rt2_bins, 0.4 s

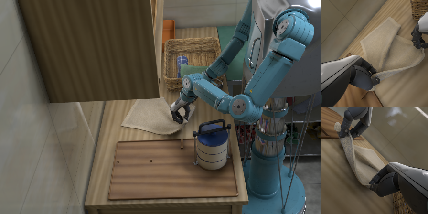R 378 -77 33, 16 1 -99, 99 6 16, 0, tips 15 47 122, 21 57 126, 3 56 124. L 410 95 70, -30 4 -95, -94 13 30, 0, tips 15 -44 122, 21 -55 125, 3 -53 123. Base. Camera 410 1417 1221, 6 -78 -63, -100 -2 -7

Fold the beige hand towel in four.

0 97 117 131 127 141 131 255 128 128 128 128 128 128 128 128 128 97 124 124 127 117 128 255 128 128 128 128 128 128 128 128 128 128 128 128
